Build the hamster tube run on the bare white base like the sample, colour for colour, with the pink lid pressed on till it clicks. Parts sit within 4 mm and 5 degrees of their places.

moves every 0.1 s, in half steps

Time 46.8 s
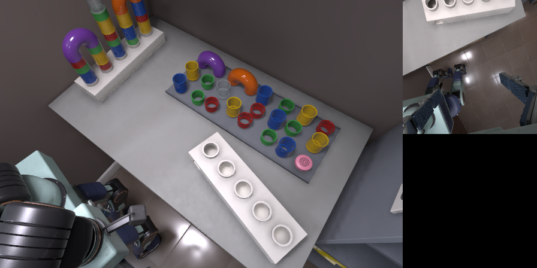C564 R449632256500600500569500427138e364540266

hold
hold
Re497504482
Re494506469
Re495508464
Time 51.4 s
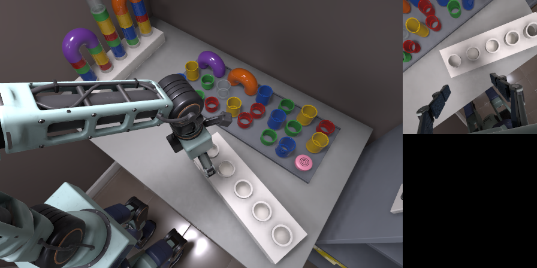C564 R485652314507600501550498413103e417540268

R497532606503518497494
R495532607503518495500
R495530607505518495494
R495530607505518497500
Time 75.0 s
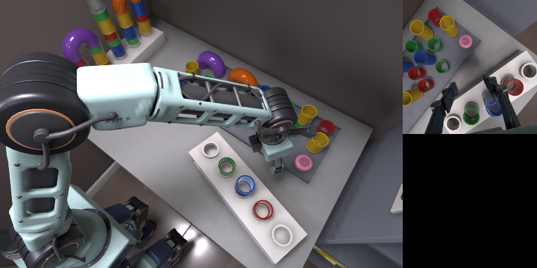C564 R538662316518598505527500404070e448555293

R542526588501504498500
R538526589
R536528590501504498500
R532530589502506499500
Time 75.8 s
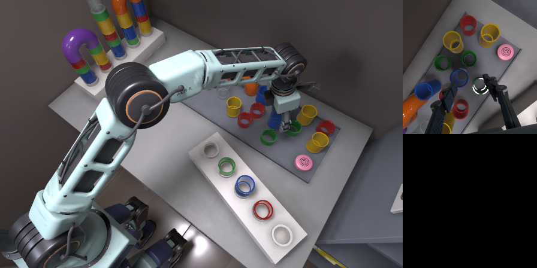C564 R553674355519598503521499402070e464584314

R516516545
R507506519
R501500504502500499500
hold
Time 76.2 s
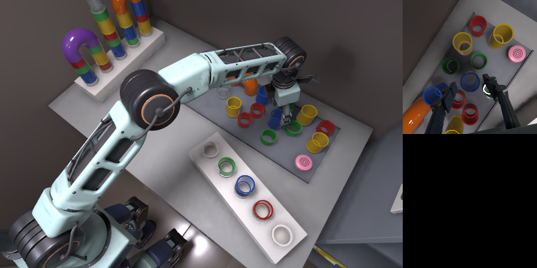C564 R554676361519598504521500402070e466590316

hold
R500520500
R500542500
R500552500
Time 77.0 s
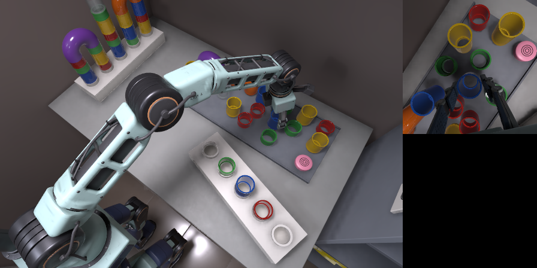C564 R555687361519598504521500402053e468593317

hold
hold
R500502500500500500493
R500502500500500500504
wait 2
R500472500
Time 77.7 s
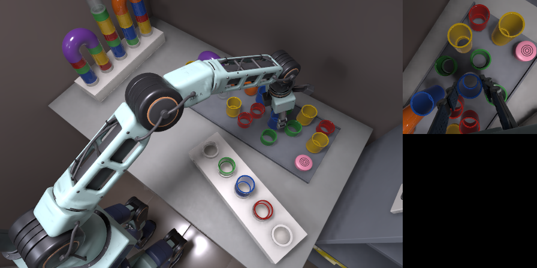C564 R555687361519598504521500402053e468594317

R499440498
R500416484
R497420464
R498438436500504500500
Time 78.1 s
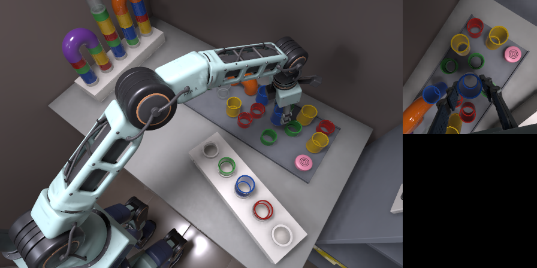C564 R554674359520598504521500402053e465585314

R494462413500506500500
R493482403500508500500
R492492401498508501500e481452468
R492496399499506502500e485460467
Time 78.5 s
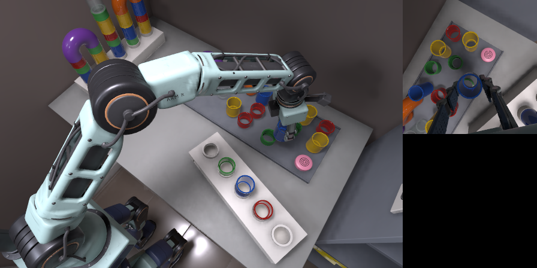C564 R553667337520598504515500401053e460572305

R494498398499506502500
R494498398500506500500
R493498396500506500500
R492496399498506501500
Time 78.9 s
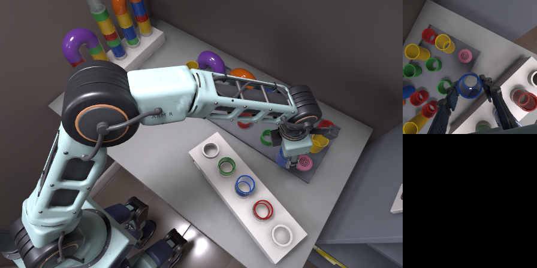C564 R551666315520598503511501401053e458564296

R492496399498508501500
R493498396498508501500
R491498397501506502500
R492498399500506500500
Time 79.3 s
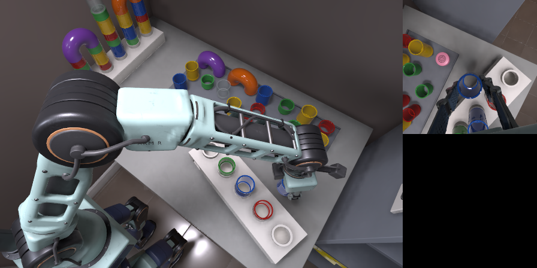C564 R550666292520598502506501400053e457558287

R493498405498506501500
R495498417498506501500
R495498435
R497498464
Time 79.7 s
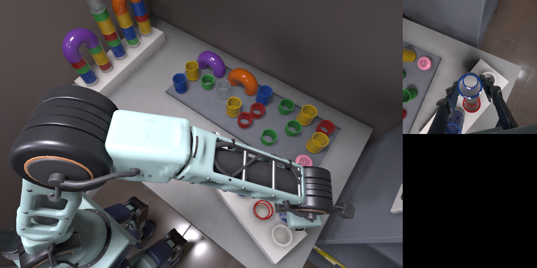C564 R548665274520598501502500400053e457556280

R499500488
R500500500
hold
R499500496
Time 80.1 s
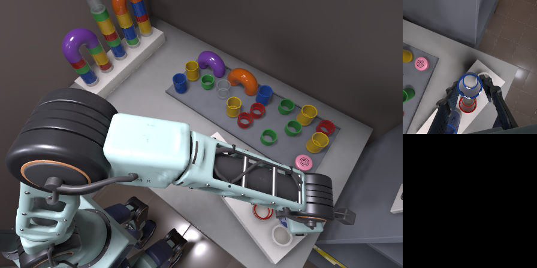C564 R548665272520598500502500400053e457556280

R492506477
R484510457
R480516449
R485518458
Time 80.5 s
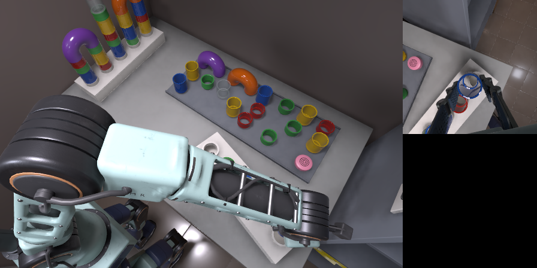C564 R545667265520598501502500400053e456555276

R492518477
R498514492
R500514500
R498514501
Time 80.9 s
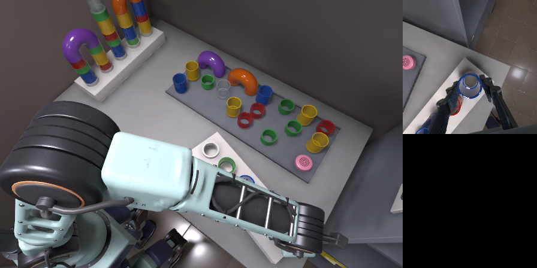C564 R544671262520598500502500400053e458555275

R498516501
R500516500
R500512500
hold
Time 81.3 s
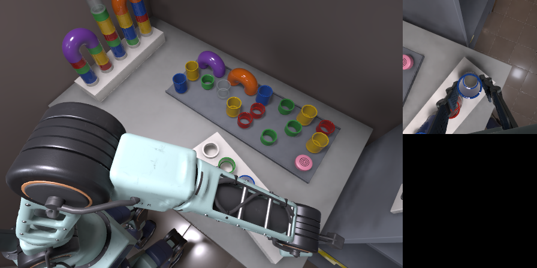C564 R544674262520598500502500400053e459556275

hold
R500500500
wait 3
R500502500500500500517
hold
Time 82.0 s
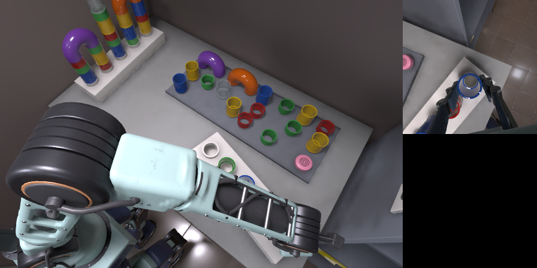C564 R544674262520598500502500400055e459556275

R498504501
hold
hold
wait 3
R500486500
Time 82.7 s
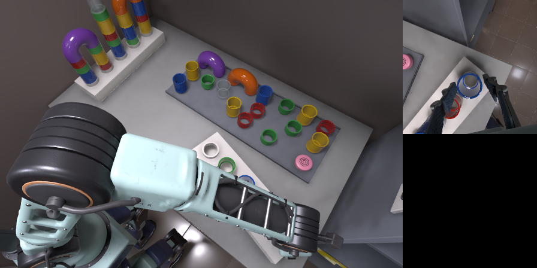C564 R544674262520598500502500400070e459556275

R502456499
R506430509
R516424529
R531442554500498500500
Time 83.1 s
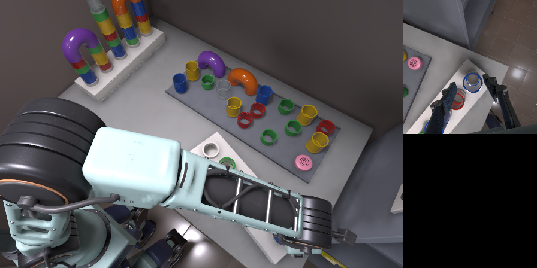C564 R546661265521598501502500400070e454553275

R545478577501488496500
R554506593502482491500
R555522597502482491500
R554526593502484491500
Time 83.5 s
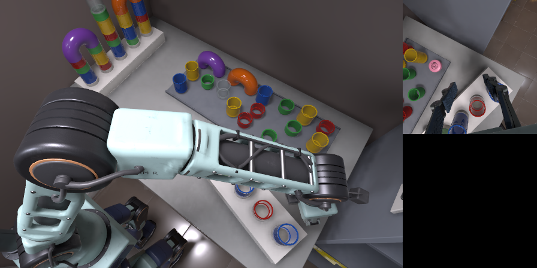C564 R556660283524597503513500401070e459558281

R552530594504486491500
R552530596504486491500
R554528593502486491500
R554528593502486491500
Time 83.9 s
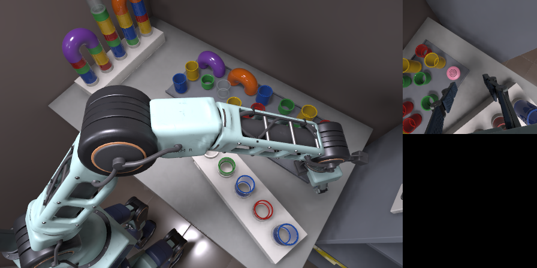C564 R568666304529595508523501403070e467567288

R552528594502486491500
R552528594504486491500
R554528593504486491500
R552526588502486491500
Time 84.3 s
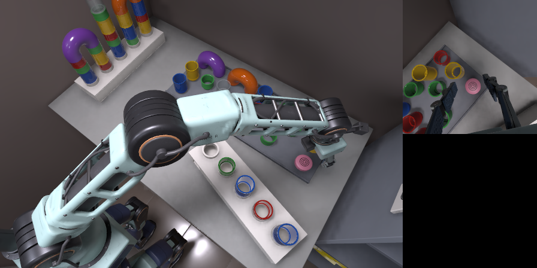C564 R579672324533594512533500406070e475580295

R543522576502488493500
R531516556503490495500
R517508525
hold
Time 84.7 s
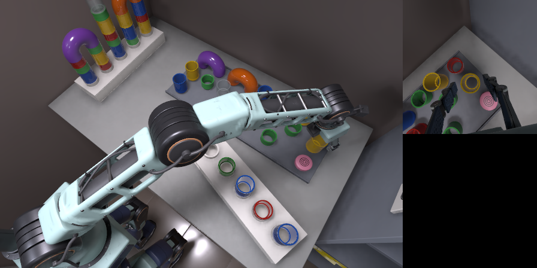C564 R586676336535593515540500408070e480592299

R500498500501500498500
R500498500
R500500500
R500508500
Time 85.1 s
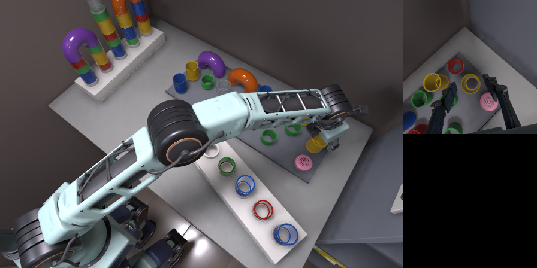C564 R586676336536592516540500408070e480591299

R501530502
R501546502
R501550502
R500538500500500500477
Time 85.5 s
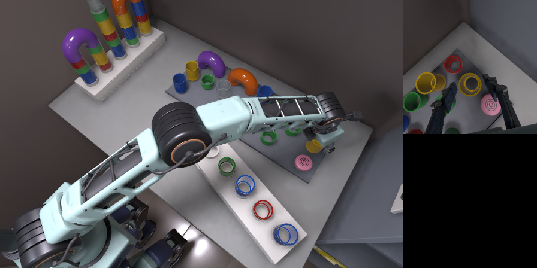C564 R586684337536592516540500408070e481594300

R500522500
R500506500
hold
hold
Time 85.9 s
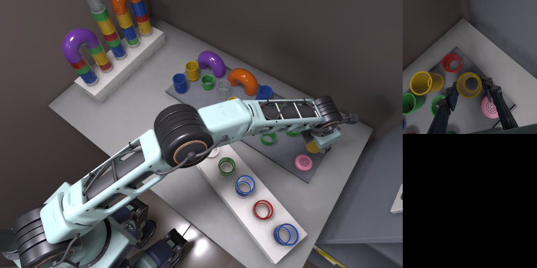C564 R586687337536592515540500408054e482596300

hold
R500500500500500500492
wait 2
R491470488
R478442473
R461432452500496500500
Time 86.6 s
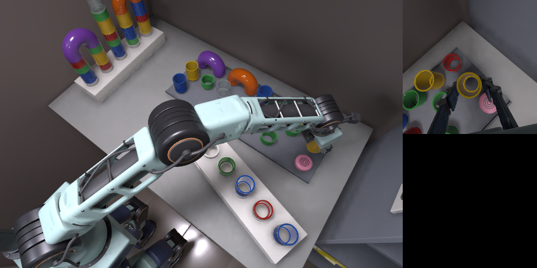C564 R584681334536592516540500408054e479589298

R443446434500492500500e456406466
R435454424501490502500
R432458423499490502500
R430462421499488502500
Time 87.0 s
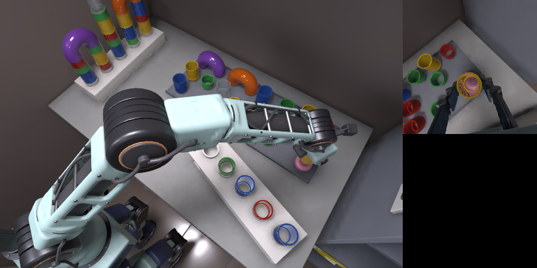C564 R571670319535592518546500411054e468569289

R428466422499488502500
R426468422499492502500
R424472425499494502500
R421480428
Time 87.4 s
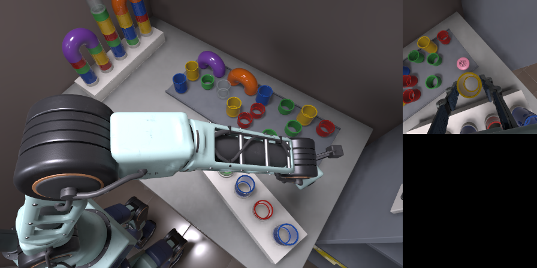C564 R554663302534592520552500414054e456554276

R422484430
R428490440501498502500
R443496455
R469500475
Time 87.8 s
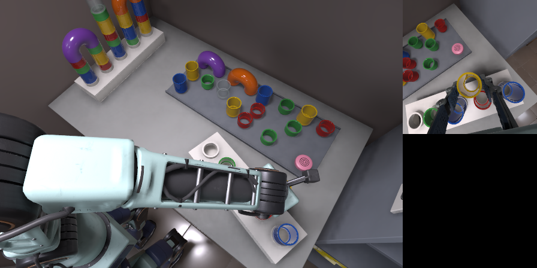C564 R540661290534592521553500415054e444547268

R490502492499500502500
hold
R502500499
R499498496
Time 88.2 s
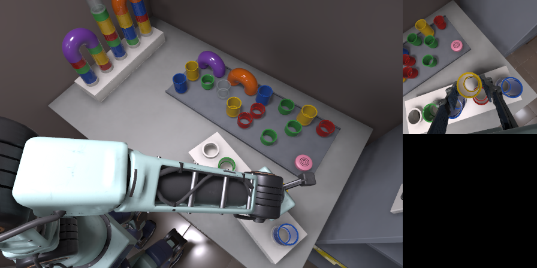C564 R538661288533592521553500415054e443546268

R486500479
R473502462
R470502456
R476504463
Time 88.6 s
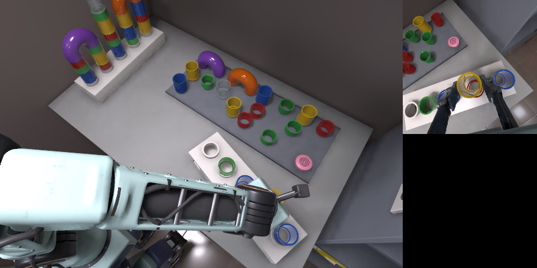C564 R534661282533592521553500415054e440545264

R486508479
R496510493
R500514500
R500516500
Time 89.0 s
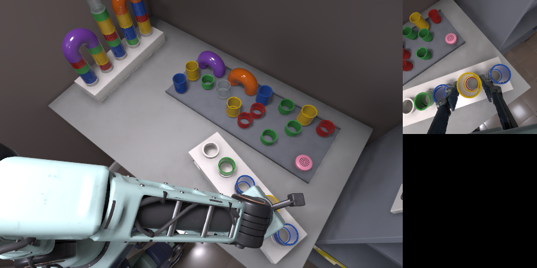C564 R532664279533592521553500415054e440545264

R498518501
R498516501
R500510500
hold
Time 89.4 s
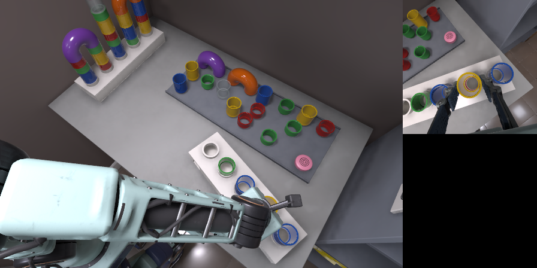C564 R531666279533592521553500415054e441545263

hold
R500500500
hold
hold
